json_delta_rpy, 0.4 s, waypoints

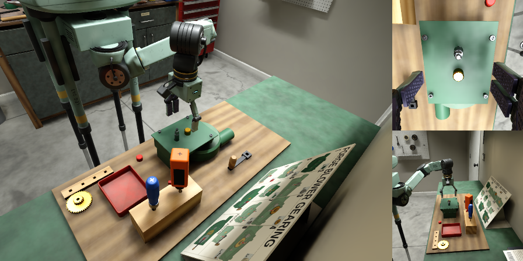R 601 34 183, 0 0 -100, -100 0 0, 93. Camera 994 -318 623, -51 53 -68, 67 74 8

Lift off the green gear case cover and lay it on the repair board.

{"arm": {"position": {"x": 0.2, "y": 23.9, "z": -47.1}, "rotation": {"roll": 0.0, "pitch": 0.0, "yaw": 0.1}, "grip": 0.33}}
